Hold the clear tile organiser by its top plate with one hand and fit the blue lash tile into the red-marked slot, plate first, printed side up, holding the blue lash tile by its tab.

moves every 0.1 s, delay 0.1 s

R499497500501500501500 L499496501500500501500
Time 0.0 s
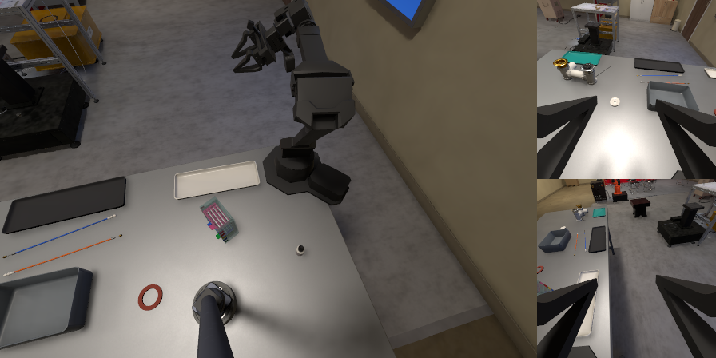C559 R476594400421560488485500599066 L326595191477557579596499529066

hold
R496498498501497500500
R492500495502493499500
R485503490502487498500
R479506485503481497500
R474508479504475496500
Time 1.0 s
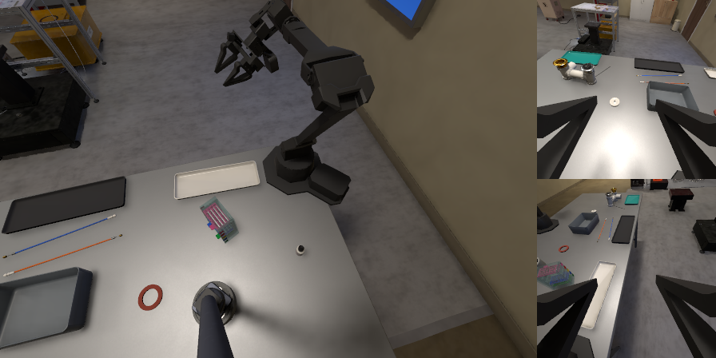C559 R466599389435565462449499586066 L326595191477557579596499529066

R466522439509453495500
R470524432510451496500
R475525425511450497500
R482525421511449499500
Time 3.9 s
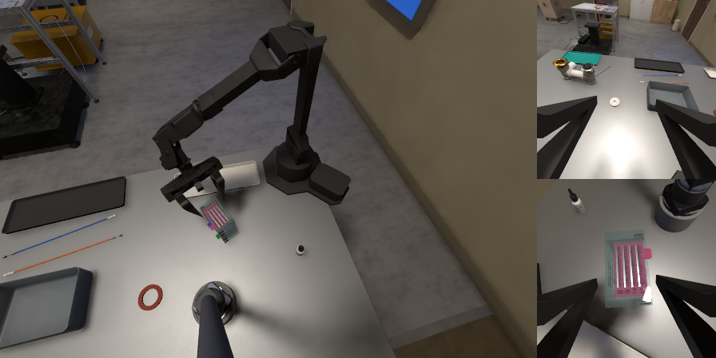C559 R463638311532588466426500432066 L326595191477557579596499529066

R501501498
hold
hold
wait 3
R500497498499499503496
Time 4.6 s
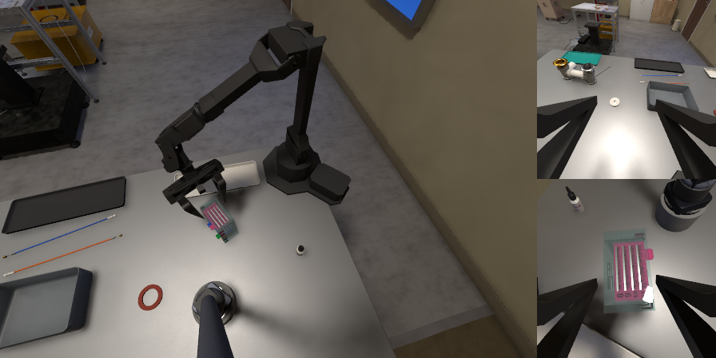C559 R463639311532588465426500432066 L326595191477557579596499529066

R500495498498498505460
R500494498498498505460
R500493498498499505460
R500493499499499504460
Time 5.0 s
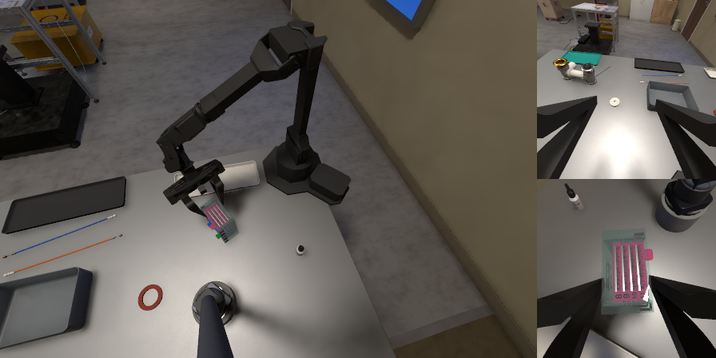C559 R463639311530589465427498432050 L326595191477557579596499529066

R499493498499499503490
R499493499499499503490
R499494499499500503490
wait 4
R499486499 L499496500500500502460
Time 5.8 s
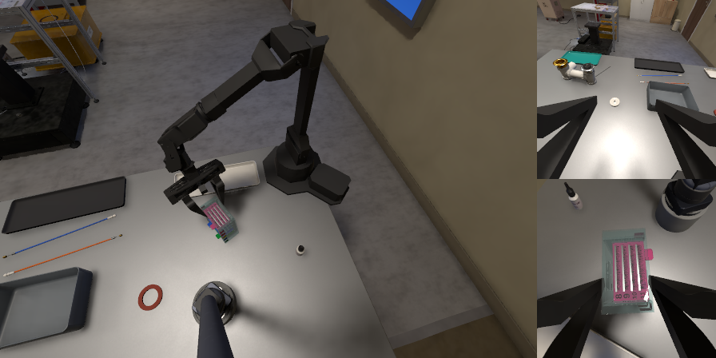C559 R463639311530589465427498431050 L326595191477557579596499529066

R499478498 L499496500500500502460
R497467495 L499496500500500502460
R494458489497499505500
R489452481496499507500
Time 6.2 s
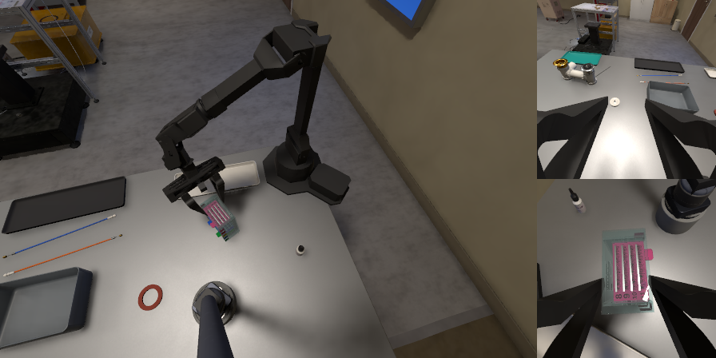C559 R464636311530589466427499432050 L326595191477557579596499529038

R485450473495499509500
R483450465495500511500
R482451460494500512500
R481452457494500512500
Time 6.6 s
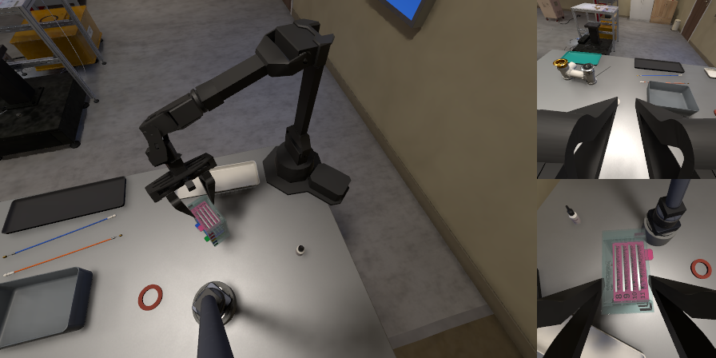C559 R459622301523590463427491432050 L326595191477557579596499529020

R479454456494499512500
R477456457495499511500
R476457458495499511500
R479461462495500510500
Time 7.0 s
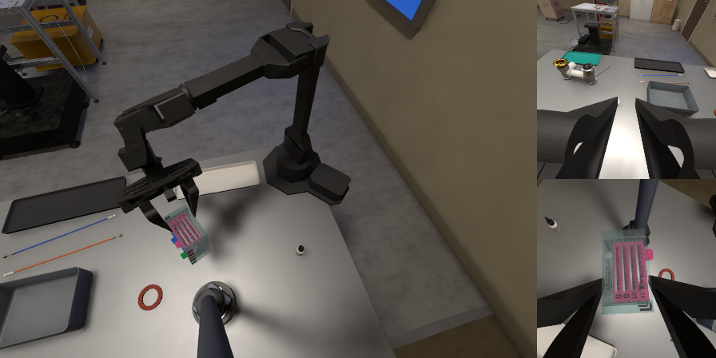C559 R452610288513590459429480433050 L326595191477557579596499529020

R481467467495500509500
R486473474496500507500
R489477480496499506500
R493482486
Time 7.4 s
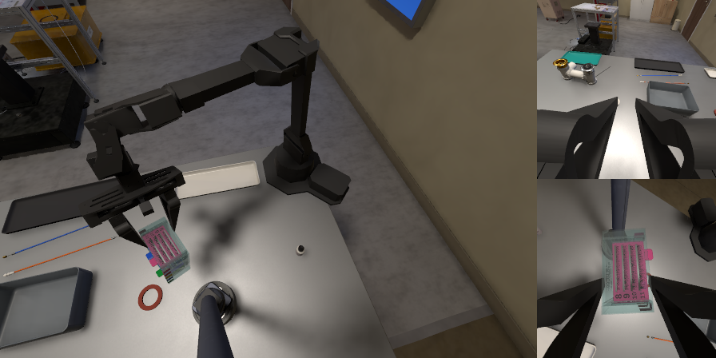C559 R447604280507590457430474433050 L326595191477557579596499529020

hold
hold
hold
hold
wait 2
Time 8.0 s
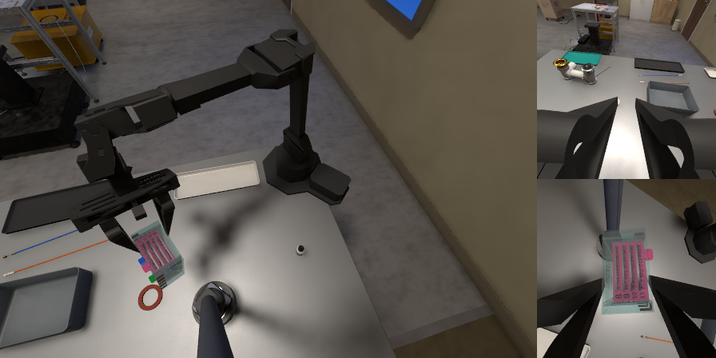C559 R446602278506590456431472433050 L326595191477557579596499529020

L499496501
L500497506500503503500
L500497514501509506500
L501497526501517511500
L503498539502525515500
L508498552504532519500
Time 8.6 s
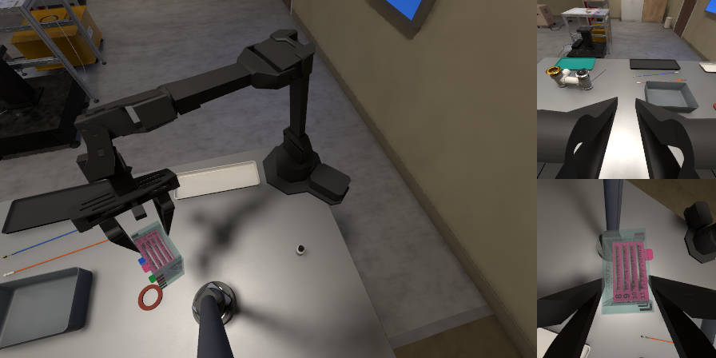C559 R446602278506590456431472433050 L327596198484555582599507514020

L514499564506539523500
L523499574508544526500
L535500582512548528500
L548501586515550529500
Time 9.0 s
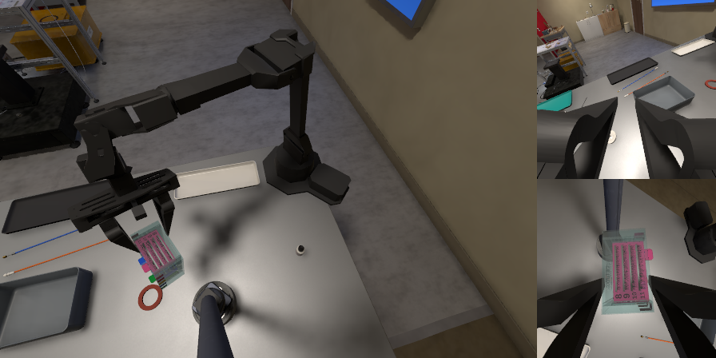C559 R446602278506590456431472433050 L332597216508549587592530475020

L562503587519552530500
L576504584522553529500
L589506578526552527500
L600507569528551524500
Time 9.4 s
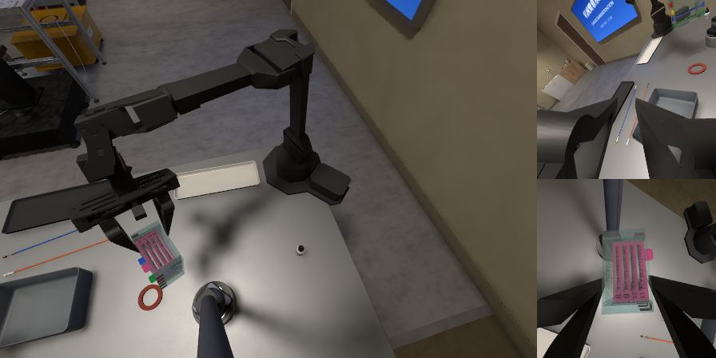C559 R446602278506590456431472433050 L353600243544541580549564440020

L607508556529548520500
L610509543528544517500
L608509530527541514500
L602508518526536511500
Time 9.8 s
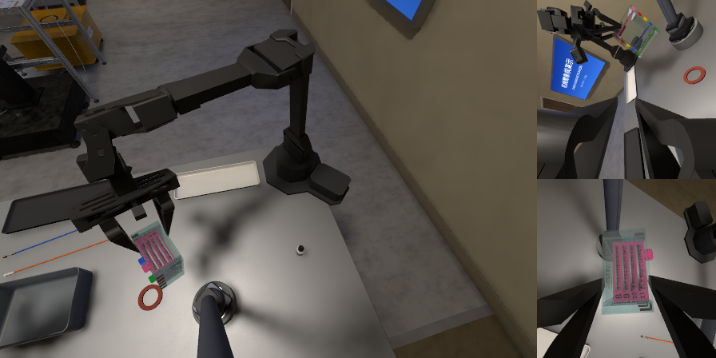C559 R446602278506590456431472433050 L387605260575533558499587451020

L592507508524531507500
L578506502520525505500
L562504499516520503500
L544502498512514502500
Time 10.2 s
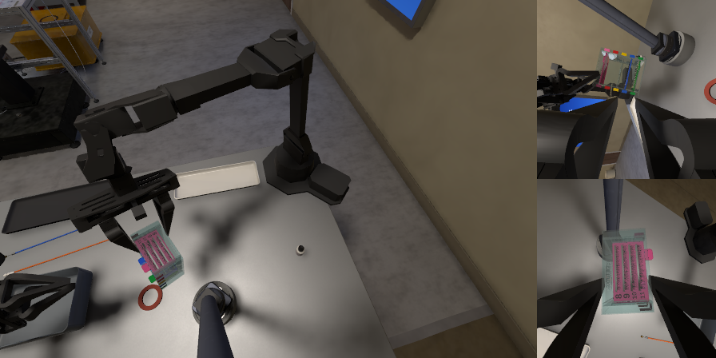C559 R446602278506590456431472433050 L417609262589529535477595479020

L526498500
L512496502505503500500
hold
hold
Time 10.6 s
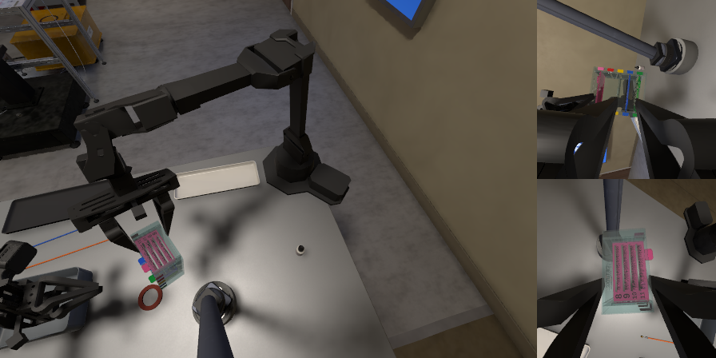C559 R446602278506590456431472433050 L426610261592529528474596488020

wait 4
L504496511503501500500
L508498518504502501500
L514501525505503502500
L518504527505503502500
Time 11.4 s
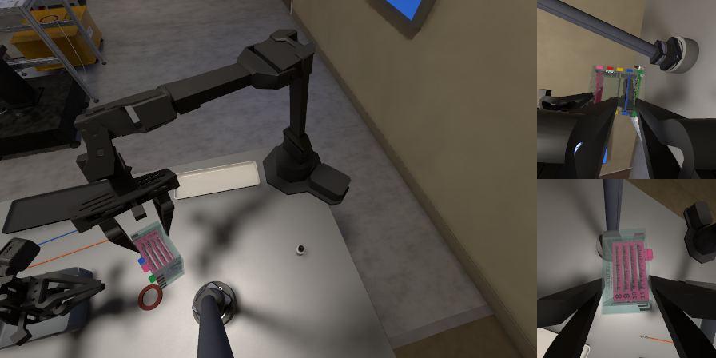C559 R446602278506590456431472433050 L427611264592529527473596489020

L521504525505503502500
L522503522
L520501517
L516499513
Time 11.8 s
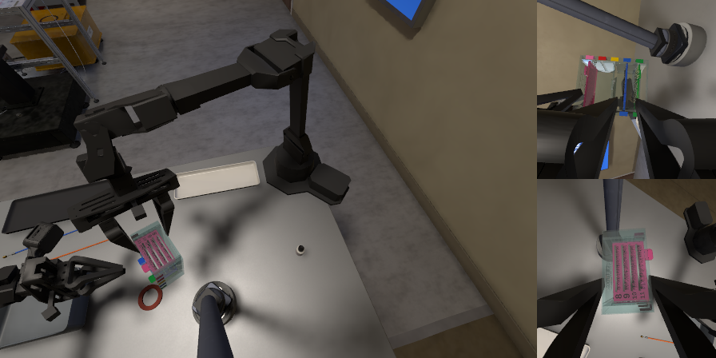C559 R446602278506590456431472433050 L432614270592530525471595492020

L510496509
hold
L502493505
hold
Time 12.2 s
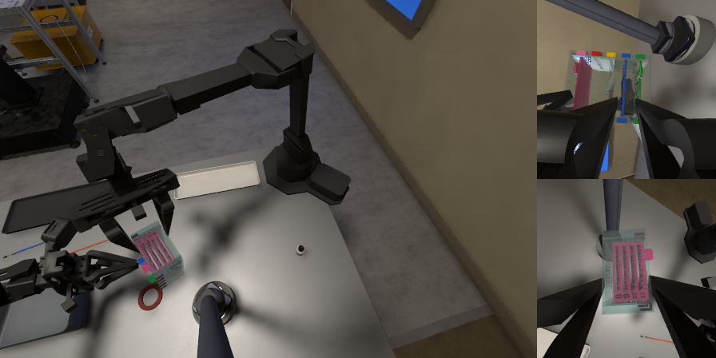C559 R446602278506590456431472433050 L436616272592531525470595492020

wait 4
L504492505503500499496
L507492506504500499492
L508491506
L508492506
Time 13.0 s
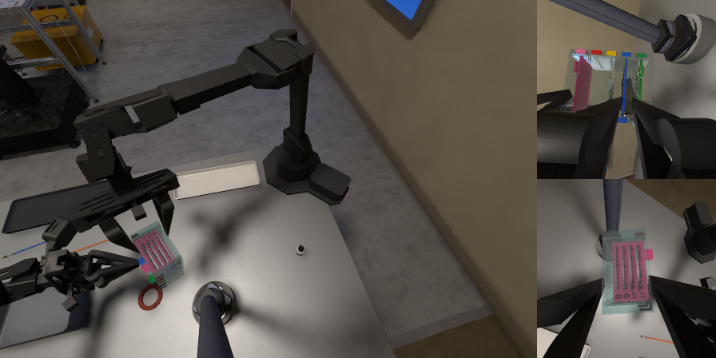C559 R446602278506590456431472433050 L437616273592530525471595492012

L505492505503500499500
hold
hold
L501492504503500499488
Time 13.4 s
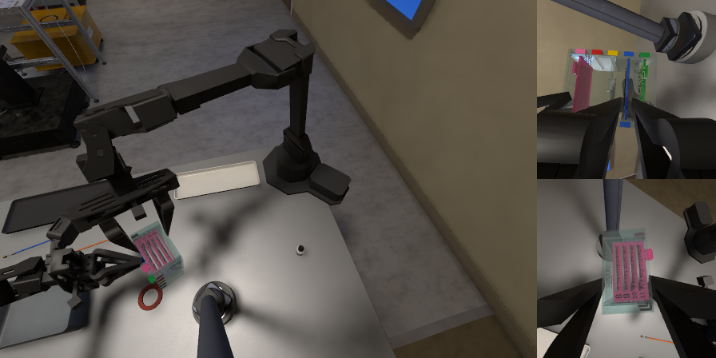C559 R446602278506590456431472433050 L438616273592530525471595493012

hold
hold
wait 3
L495489496
L489486489503500500500
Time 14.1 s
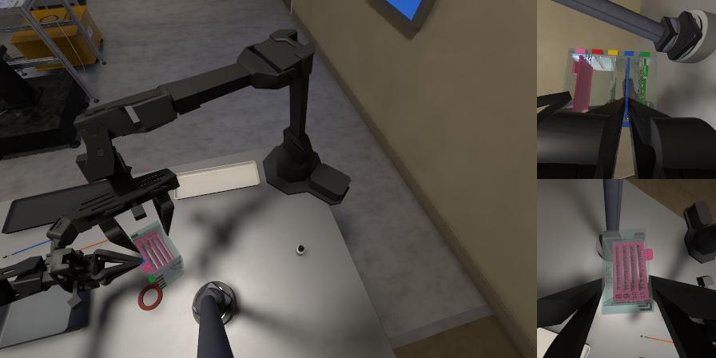C559 R446602278506590456431472433050 L438616273592530525471595494002

L482483482
L477481479
R500490498498500502500 L476481478
L478480479
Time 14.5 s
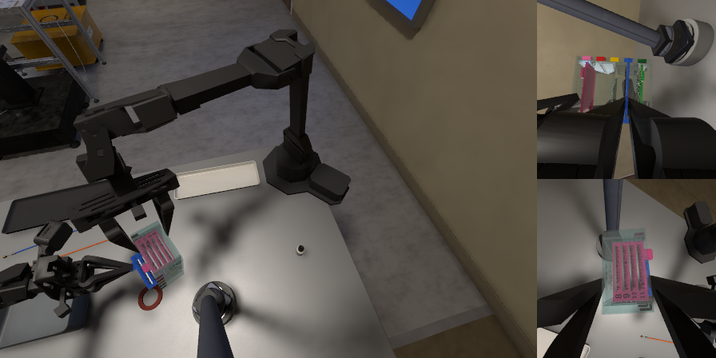C559 R446602278506590456431472433050 L434614269592530525471595493002

L485471484
L495463490504501500500
L505461497
L511465505505501500500
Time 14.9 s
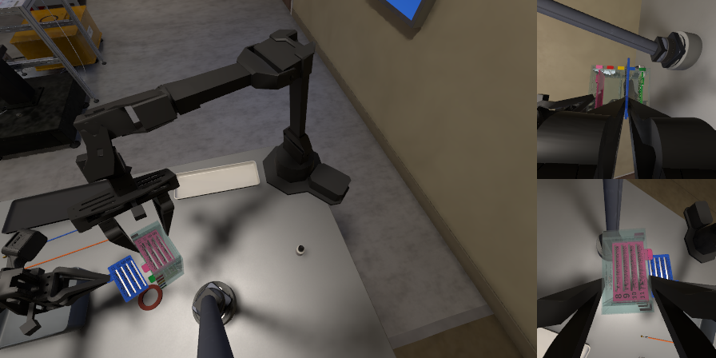C559 R446602278506590456431472433050 L429609264592530525471595493002

L514475509504500500500
L513485510503500499500
L509491509
hold
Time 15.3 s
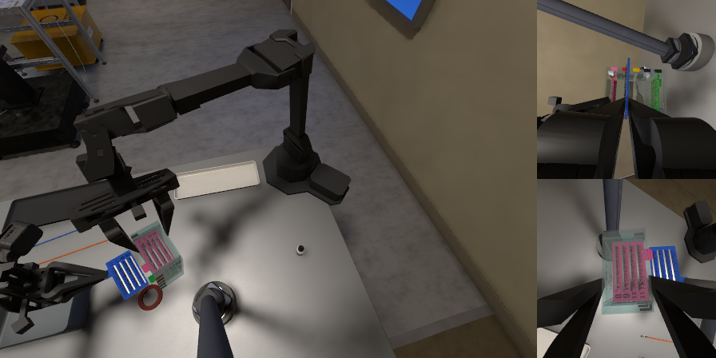C559 R446602278506590456431472433050 L432603266592530525471595494002

hold
hold
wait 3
L502492505502499500500
L503492506
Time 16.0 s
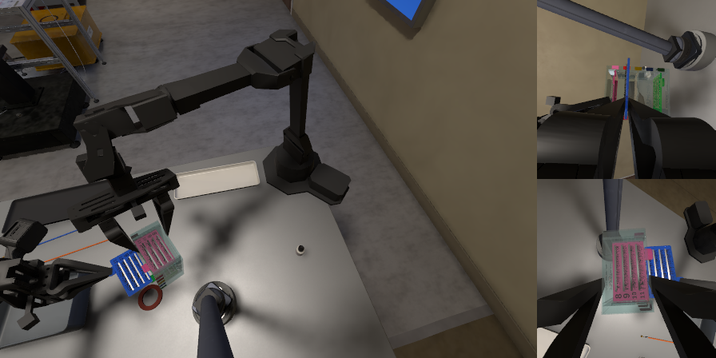C559 R446602278506590456431472433050 L433604267592530525471596494002

L504492506
L505493505
L504492504
hold
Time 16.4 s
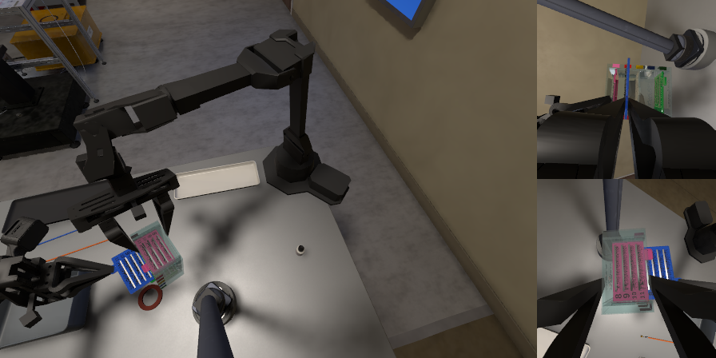C559 R446602278506590456431472433050 L434604268592530525471595493002

L502490503
L502490502
L503489502
hold
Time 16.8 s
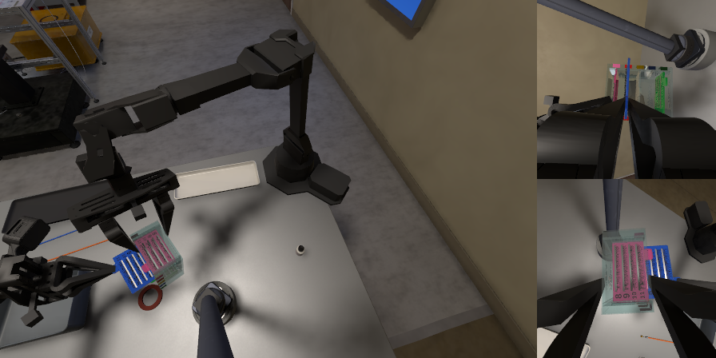C559 R446602278506590456431472433050 L434603268592530525471595493002

L504492502
L504496502502500500500
L504495503
L504493505503500499500
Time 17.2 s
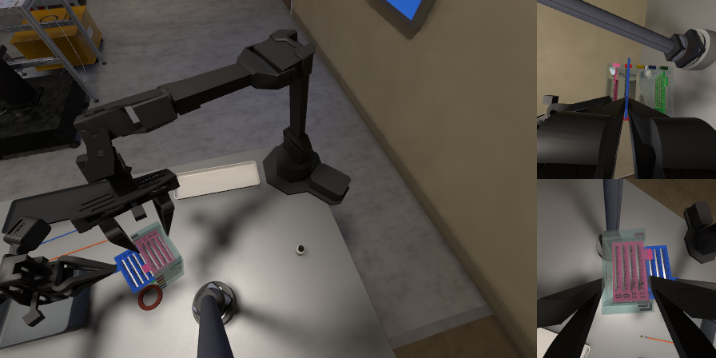C559 R446602278506590456431472433050 L435604268592530526471595493002

L504493506
L504493507
hold
hold
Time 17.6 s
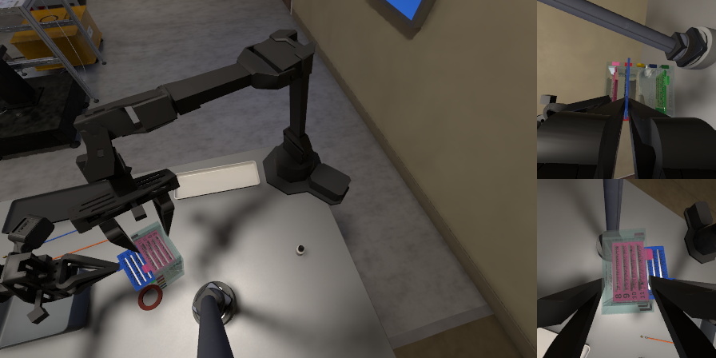C559 R446602278506590456431472433050 L435604269592530525471595493002

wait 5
L505492506
L508492508
L512493510
L513494511
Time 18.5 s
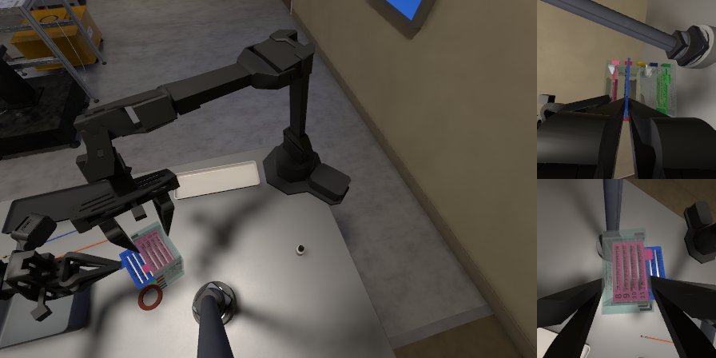C559 R446602278506590456431472433050 L436604270592530525471595493002

L514494512
L513494513
L513494513
L511494512502499498500
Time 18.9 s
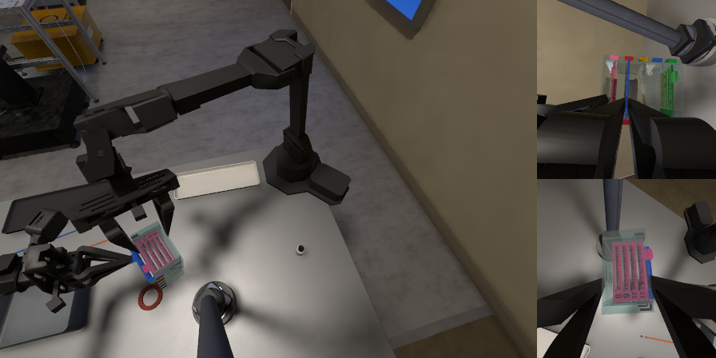C559 R446602278506590456431472433050 L440605273592530525470595493002

L509493509
hold
L505492504502500499500
hold
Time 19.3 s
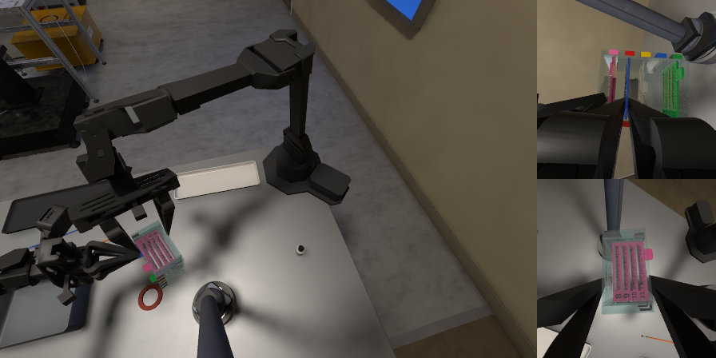C559 R446602278506590457431473433050 L441606275592530526471595493002

hold
L505491503
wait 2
L502490501
L500489499502500499518
L499489499
hold
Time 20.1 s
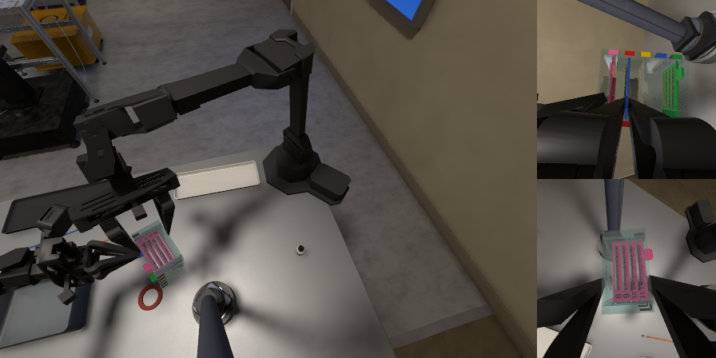C559 R446602278506590457431473433050 L441606275592530526471595492011

hold
hold
hold
L494486494503500499500
L489484488504500499500
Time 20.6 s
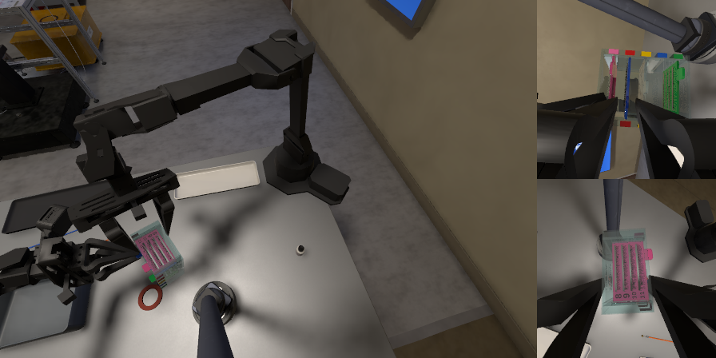C559 R446602278506590457431473433050 L441606275592530526471595492020

L481480481
L476476477505501499500
L475474475
R500491498 L476474475504500499540
